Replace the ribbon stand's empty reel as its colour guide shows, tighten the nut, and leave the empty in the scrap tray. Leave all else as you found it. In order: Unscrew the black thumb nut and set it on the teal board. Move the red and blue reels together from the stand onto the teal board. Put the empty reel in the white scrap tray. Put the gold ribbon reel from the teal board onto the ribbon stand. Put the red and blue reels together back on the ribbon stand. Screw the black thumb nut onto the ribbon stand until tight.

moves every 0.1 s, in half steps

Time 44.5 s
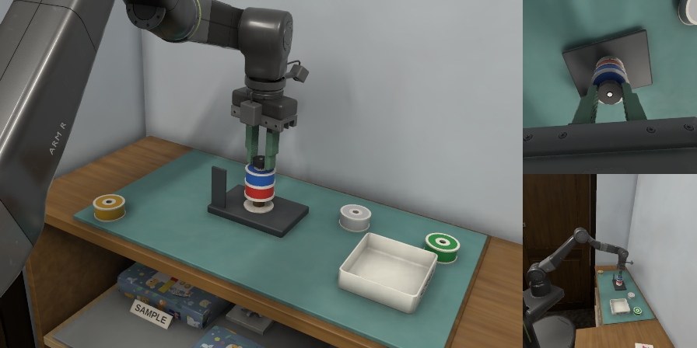C526 R506607474500600500577500436031e461513401

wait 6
R499494497500500500510
R499494497500500500508
hold
hold
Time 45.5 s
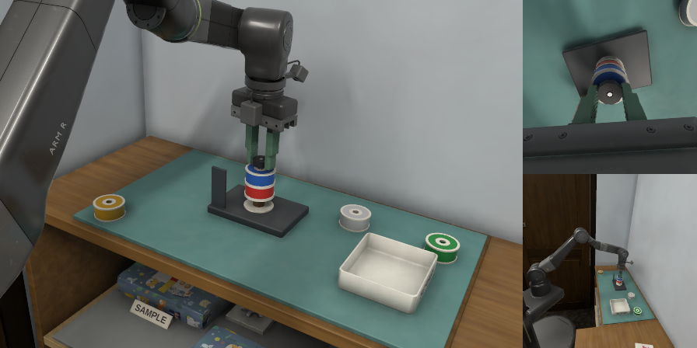C526 R506607474500600500577500437040e461513401

hold
hold
R498500499500524500500
R498500499500570500500
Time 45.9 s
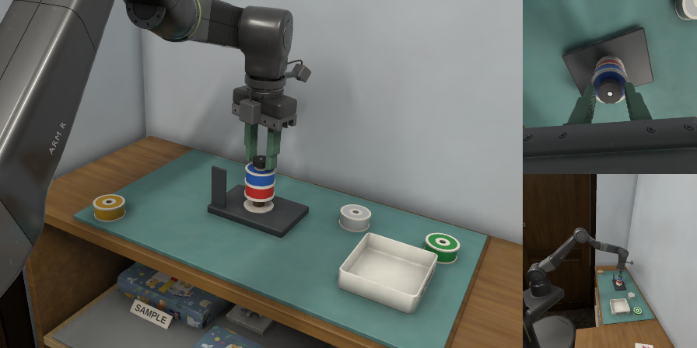C526 R506607474500600500567500426039e461513401

R499498497500600500500
R499498497500608500500
R499498497500610500500
R499498497500610500500
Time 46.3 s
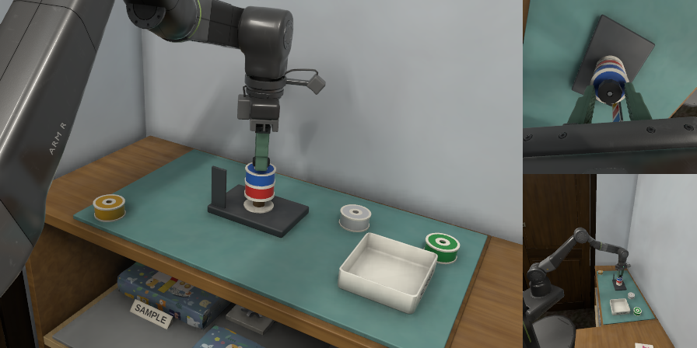C526 R506607474500600500491500400039e461513401

R499498497501610498500
R499498497501610498500
R499498497500610500500
R501498498500610500500
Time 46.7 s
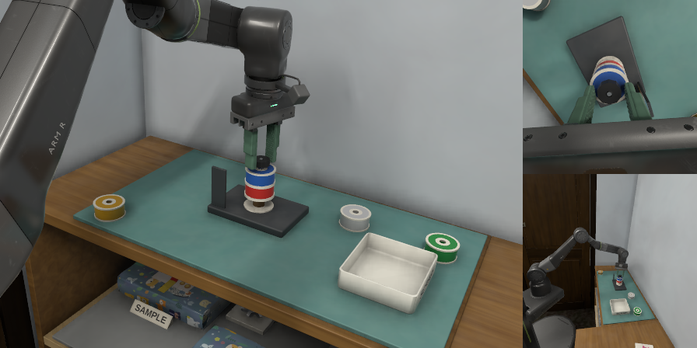C526 R506607474500600500420500440039e461512401

R499498497500608500500
R499498497502608501500
R499498497502610501500
R499498497500610500500
